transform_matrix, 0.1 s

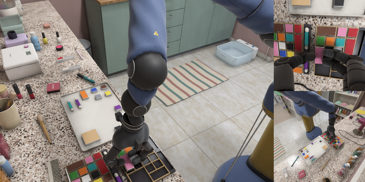R 710 -377 32, 9 -7 -99, -97 24 -10, 19, tips 0 -22 159, 15 19 160, -15 19 160. Base. Camera 967 -55 667, -53 -56 -64, -73 68 0
matrix: -0.242 -0.966 0.090 0.710 -0.969 0.236 -0.073 -0.377 0.049 -0.105 -0.993 0.032; gripper: 0.019; thumb: 0.000 -0.022 0.159; index: 0.015 0.019 0.160; middle: -0.015 0.019 0.160
base: 0.000 0.000 0.000

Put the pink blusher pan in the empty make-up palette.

matrix: -0.241 -0.966 0.092 0.710 -0.969 0.236 -0.070 -0.377 0.046 -0.106 -0.993 0.027; gripper: 0.004; thumb: 0.000 -0.017 0.155; index: 0.015 0.014 0.158; middle: -0.015 0.014 0.158
